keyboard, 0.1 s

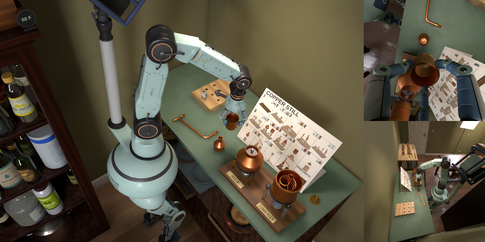R 227 1047 924, -1 100 2, 91 0 42, 50, tips 0 -33 146, 29 16 146, -29 17 146. Base. Camera 2157, 0 75 66, 100 0 0

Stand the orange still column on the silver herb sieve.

> d12 r8 s19 x14
